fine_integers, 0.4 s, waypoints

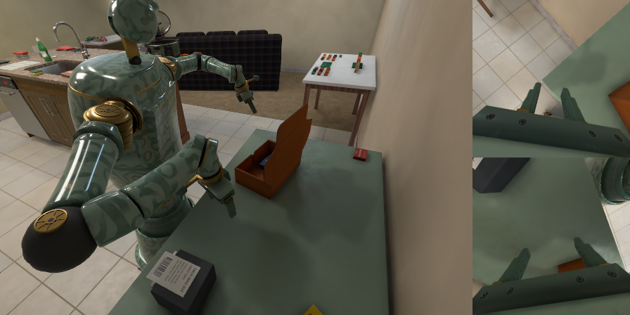R 348 -292 133, 13 12 -99, -67 75 0, 87. L 471 351 133, 41 9 -91, 19 -98 -1, 40. Base. Camera 422 -737 638, -4 80 -60, 100 2 -5
34785,-29246,13318,-10610,27844,958,8697,47092,35096,13265,-30096,-2863,-6610,4029,0,0,0

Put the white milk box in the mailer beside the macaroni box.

35128,-39374,13152,-11405,27576,1001,8697,47111,35129,13242,-30088,-2867,-6598,4029,9,2,1
